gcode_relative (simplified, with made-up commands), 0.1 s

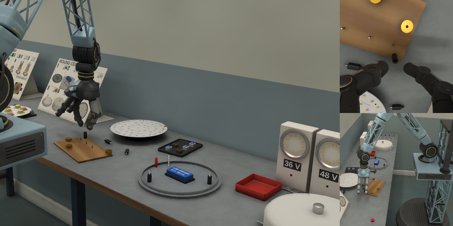R 609 226 72, 0 7 -100, 0 100 7, 25, tips 0 -26 176, 30 123 159, 0 23 178, -30 125 157. Camera -480 -1001 570, 77 58 -27, 61 -80 2

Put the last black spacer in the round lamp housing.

G91 G1 X0.5 Y0.3 Z-7.1 A0.0 B0.0 C0.0 S25.0
